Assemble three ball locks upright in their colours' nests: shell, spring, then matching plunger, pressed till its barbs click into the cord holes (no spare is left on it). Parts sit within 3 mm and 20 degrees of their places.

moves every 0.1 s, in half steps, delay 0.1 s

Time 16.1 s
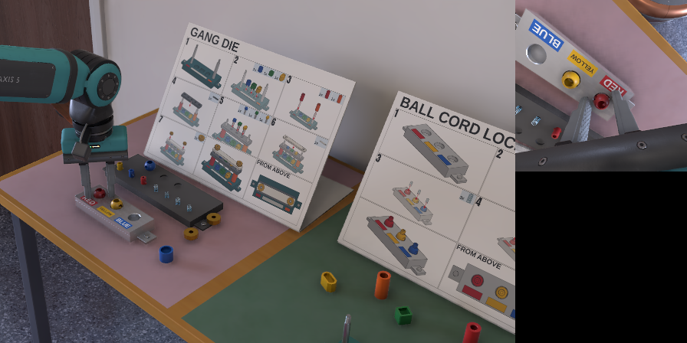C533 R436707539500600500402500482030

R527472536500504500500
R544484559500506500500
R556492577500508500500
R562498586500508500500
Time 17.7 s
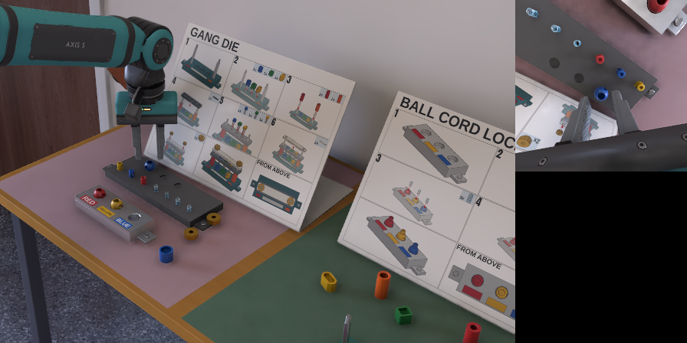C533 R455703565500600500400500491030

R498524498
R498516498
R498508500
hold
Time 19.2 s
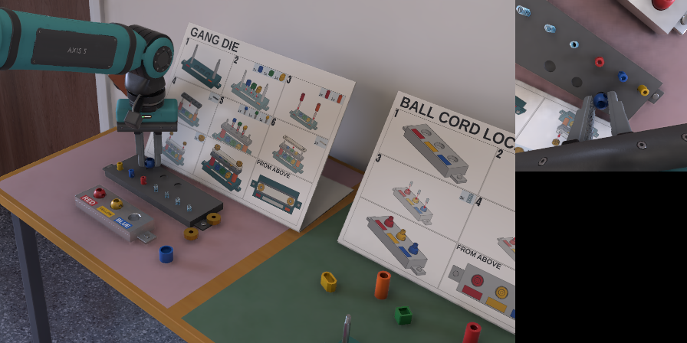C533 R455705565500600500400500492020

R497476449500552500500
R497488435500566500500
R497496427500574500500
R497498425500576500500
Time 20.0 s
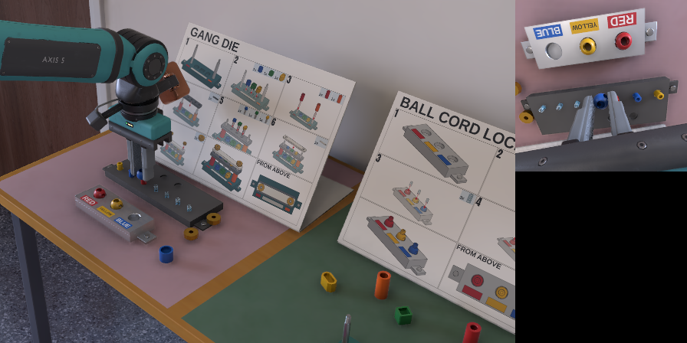C533 R455700544500600500423500564020

R495498424500576500500
R497496427500574500500
R497498437498564500500
R497498451498550500500
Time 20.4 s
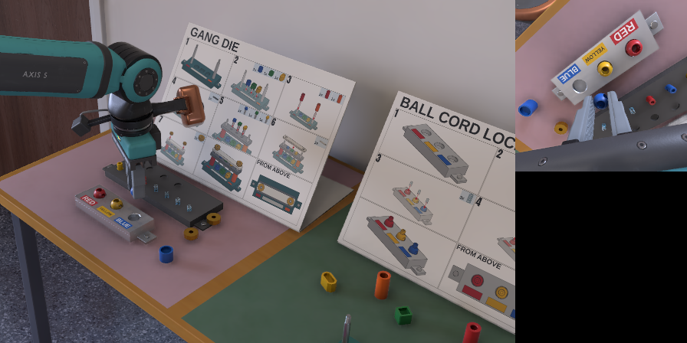C533 R454700530500600501463499593020

R498498469498532500500
R499498482500518500500
hold
hold
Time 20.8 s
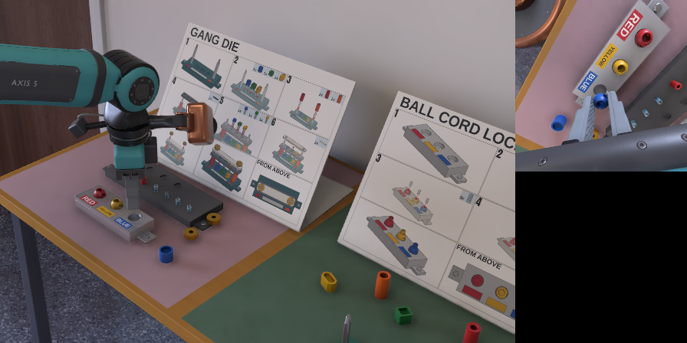C533 R454700523500600500487500599020

hold
R498512500
R498526500
R498534500
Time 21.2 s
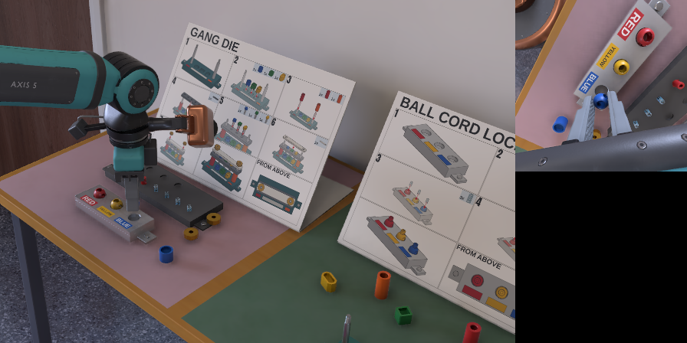C533 R454701523500600500488500599020

R498530498
R498520498
R500512498
hold
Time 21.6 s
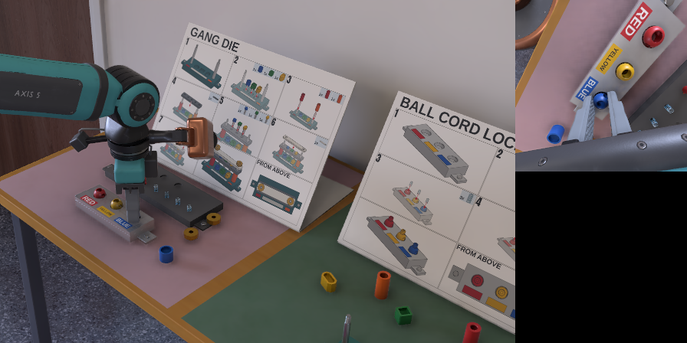C533 R454707523500600500488500599020

R498500500500500500511
hold
hold
hold
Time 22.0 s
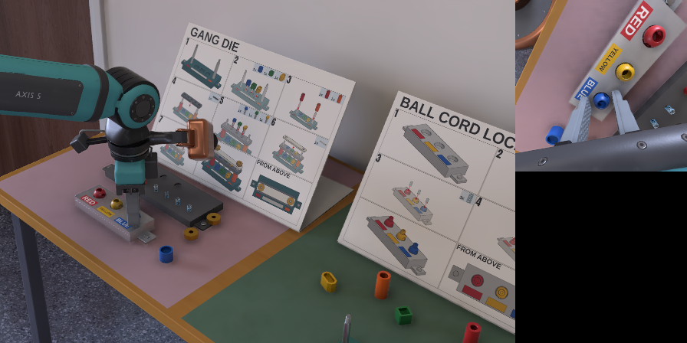C533 R454707523500600500488500599031

hold
hold
R498486498
R502472500500502500500
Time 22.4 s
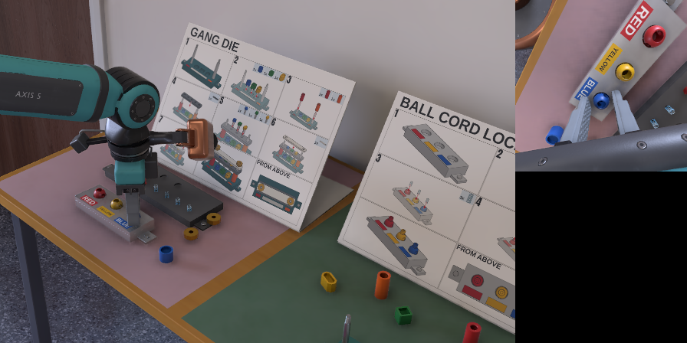C533 R454707523500600500488500599031

R516468512500510500500
R534472527500520500488
R558484545500534500500
R573492557500542500500
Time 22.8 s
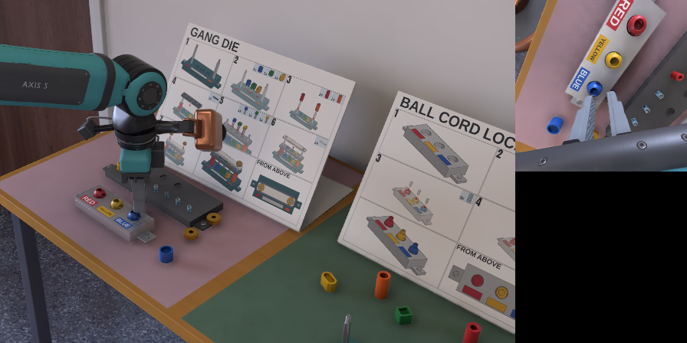C533 R458702526500600500496500600019

R571498555500540500500
R556500545500534500500
R535498525500522498500
R518498513500512498500
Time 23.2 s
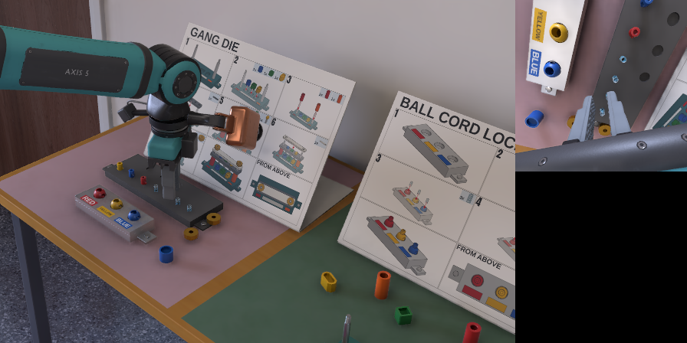C533 R470702535499600500520500598019

R507496505
hold
hold
hold
R496508499
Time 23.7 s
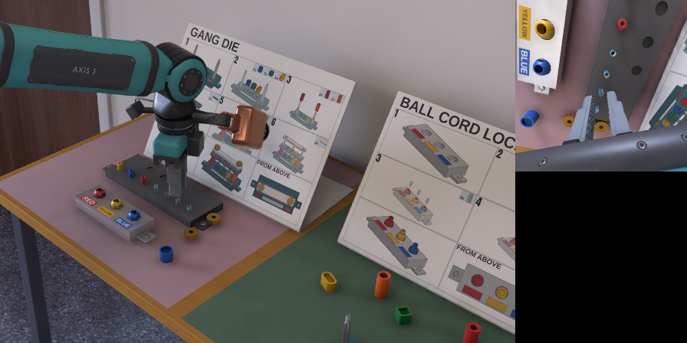C533 R472702537500600500523500597019

R496518499
R498524500
R498520498
R498514498
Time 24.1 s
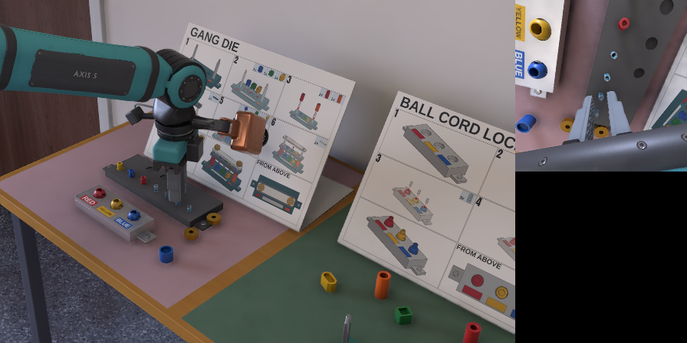C533 R472705537500600500523500597019

R498508498
hold
hold
R498498500500500500488
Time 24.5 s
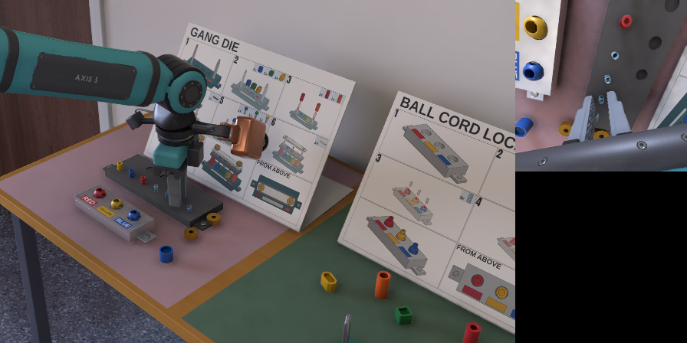C533 R472707536500600500523500597019

hold
hold
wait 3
R498478500
R494460497
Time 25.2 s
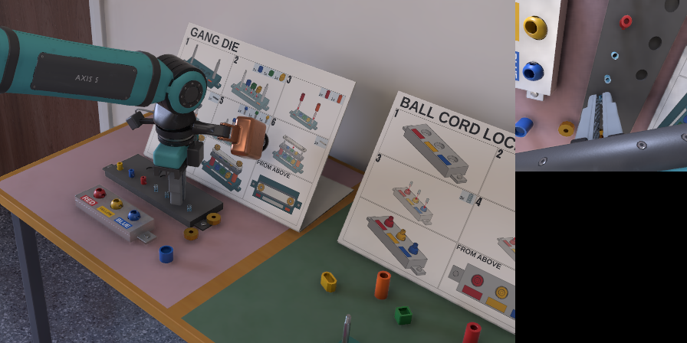C533 R472707537500600500523500597007

R480452485500490500500
R462460470500480500500
R440476453500466500500
R425488443500458500500
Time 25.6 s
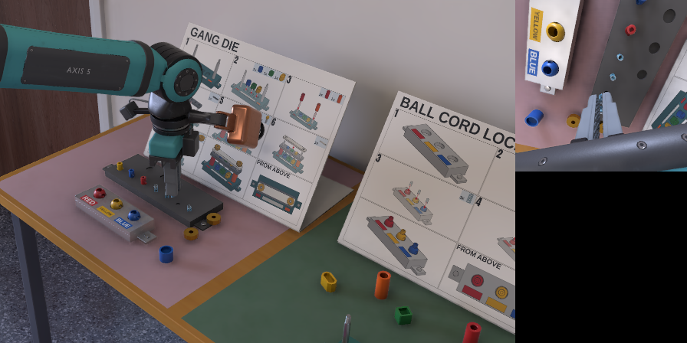C533 R469700534500600500518500598007

R427496443500460500500
R440498455500468500500
R462498470500478500500
R478498485500488500500
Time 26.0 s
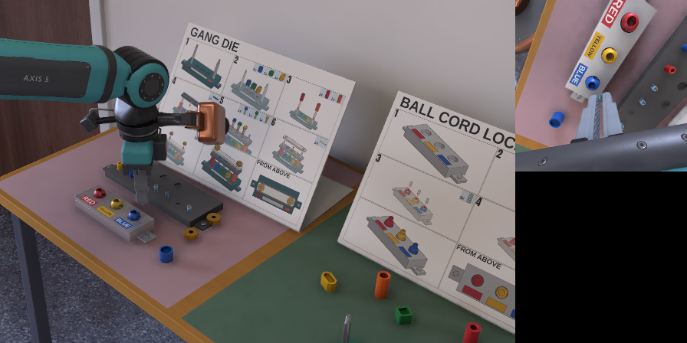C533 R456699525500600500493500600007

R491498493
hold
hold
R498510498
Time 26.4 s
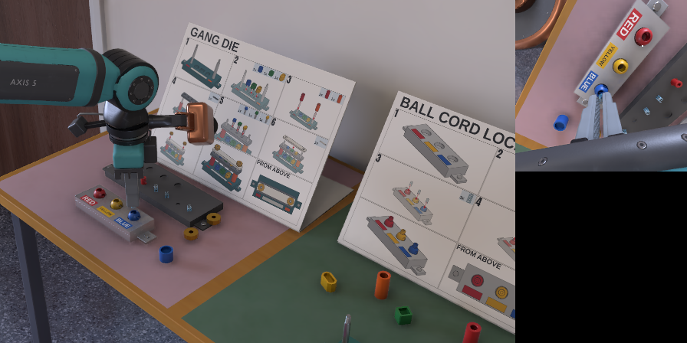C533 R454699523500600500488500599007

R498522500
R498526500
R500520500
hold
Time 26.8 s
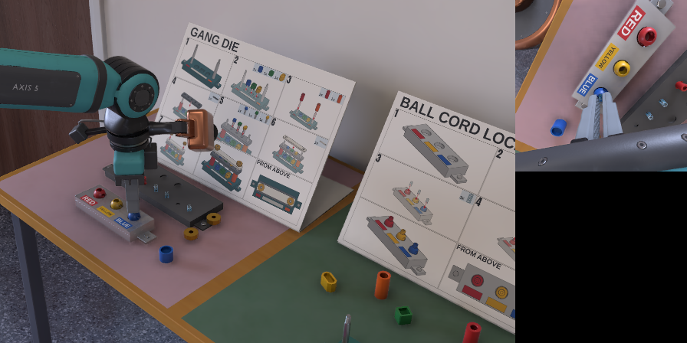C533 R454703523500600500488500599007

R498502498500500500520
hold
hold
hold
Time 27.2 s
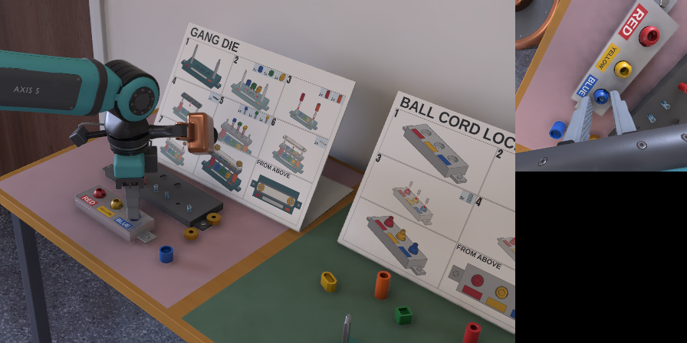C533 R454704523500600500488500599027

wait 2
R498492500
R502486502
R512484518500508500500
R523488536500520500492
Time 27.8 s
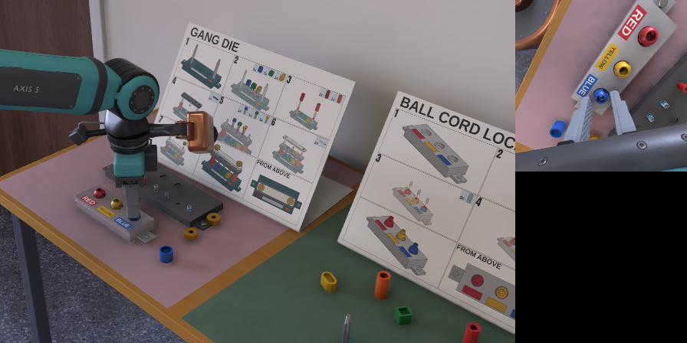C533 R454703523500600500488500599027

R540494560500534500500
R550496576500542500500
R548498574500540500500
R538498560502532500500
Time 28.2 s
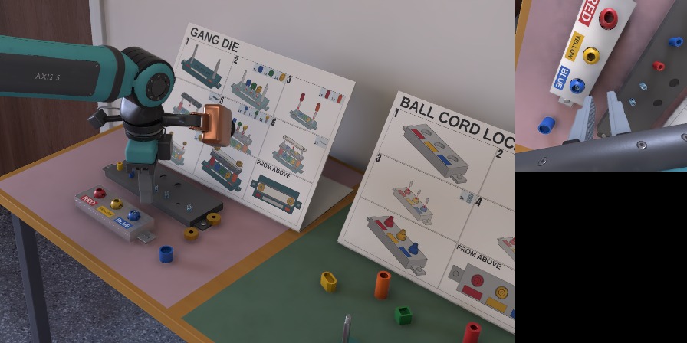C533 R460702533500600499506501600019

R521498537502520498500
R511498520500510498500
R503496507500504498500
R500496502
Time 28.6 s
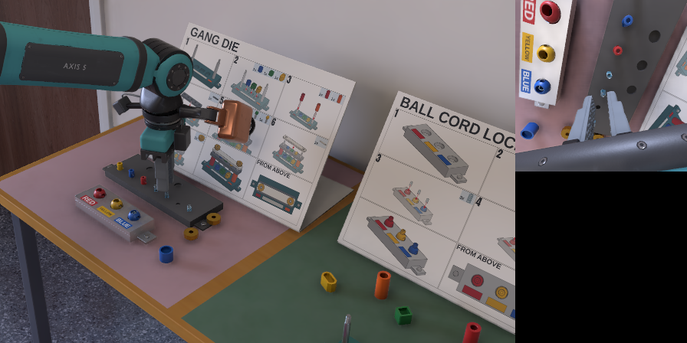C533 R466702541500600500522500598019

hold
hold
hold
R498508498
R498518498
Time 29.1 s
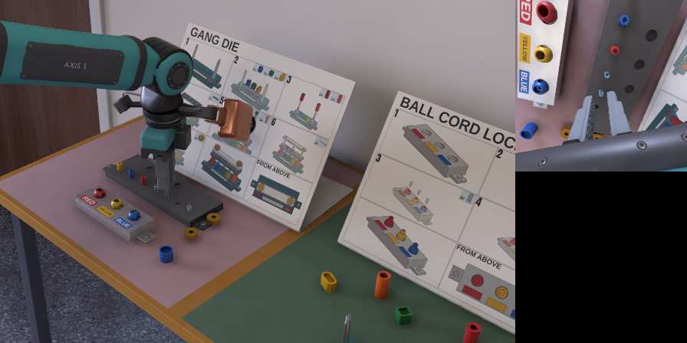C533 R466702542500600500522500597019

R498524498
R498522500
R498514500
R498508500
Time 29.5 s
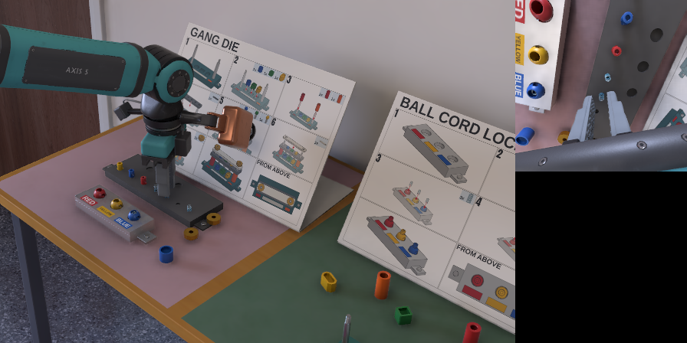C533 R466706541500600500522500597019

hold
hold
R498498498500500500488
hold
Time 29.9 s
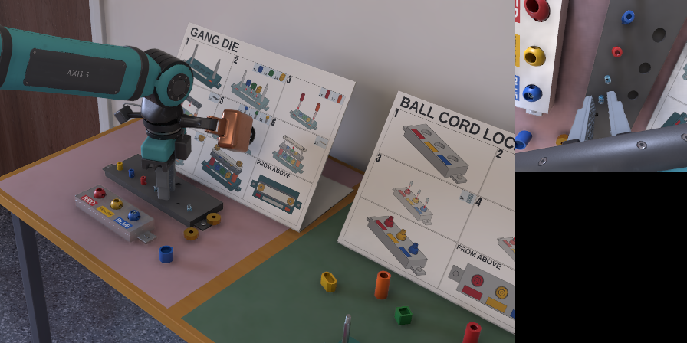C533 R466707542500600500522500597019

hold
hold
R500498500
hold
hold
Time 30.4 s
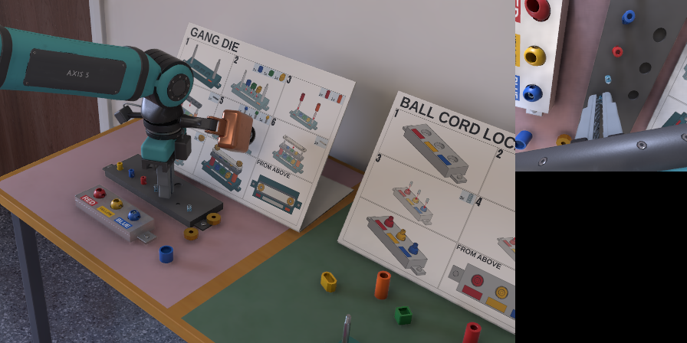C533 R466707541500600500522500597007

hold
R498478500
R494460497500498500500
R477452489500486500500
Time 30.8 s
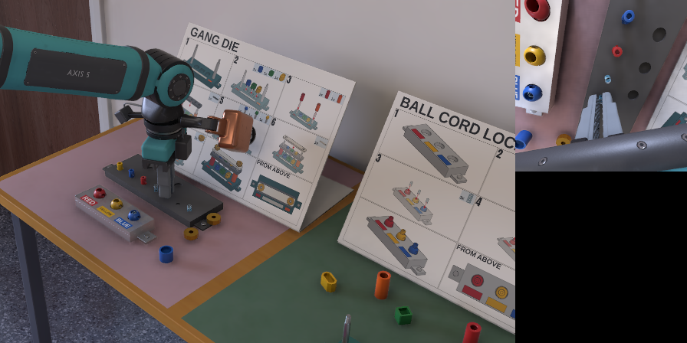C533 R466706542500600500522500597007

R455462477500470500500
R429476463500450500500
R412488455500438500500
R416494455500440500500
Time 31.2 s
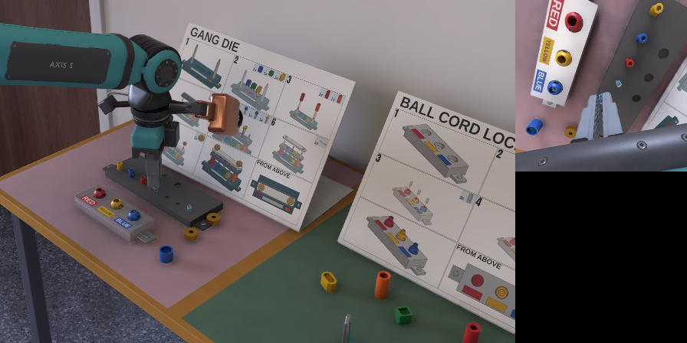C533 R459700538500600499506500600007

R431498464500452500500
R455498475500468500500
R474498486502482502500
R489498494
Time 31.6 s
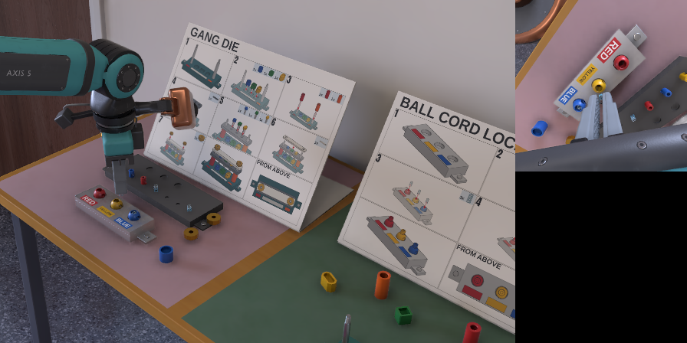C533 R446699532501600499473501596007

hold
hold
hold
R498510498
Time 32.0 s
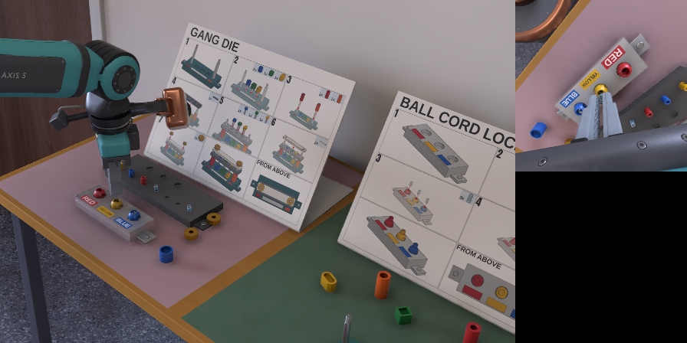C533 R445699531500600500470500595007

R498522498
R500526498
R500520500
R498510500
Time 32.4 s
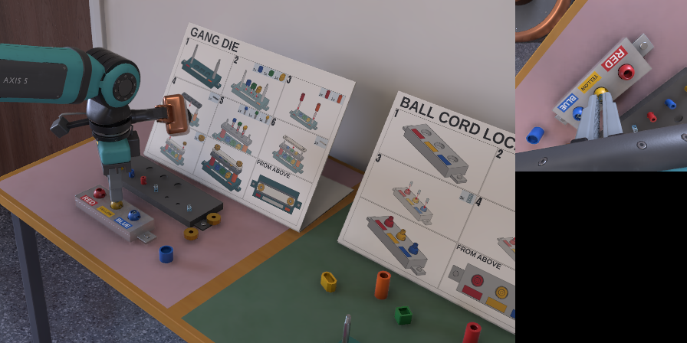C533 R445703531500600500470500596007

R498504500500500498520
R498498498
hold
hold
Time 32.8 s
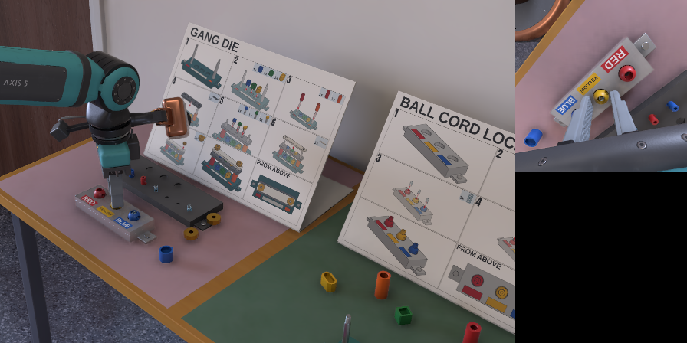C533 R445704531500600500470500596027

hold
hold
R500492500
R500488500500498500500
R507486507500484500500
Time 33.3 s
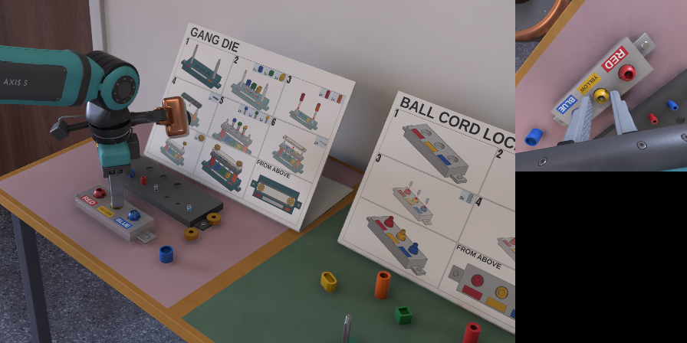C533 R445703531500600500470500596027

R514488514500466500492
R527492526500444500500
R534496533500428500500
R537496538500420500500
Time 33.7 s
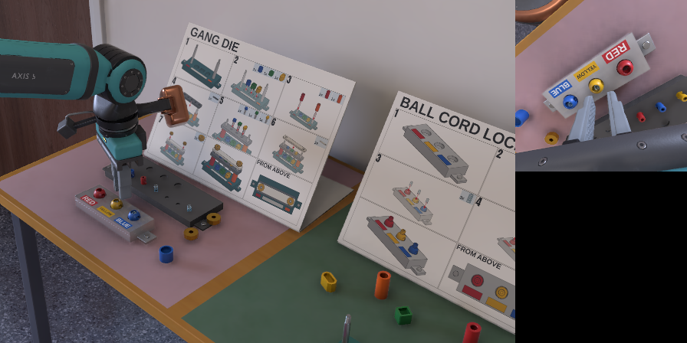C533 R448702534500600500448500585019

R539498540500416500500
R539496540500416500500
R537498538500418500500
R532498533500430500500
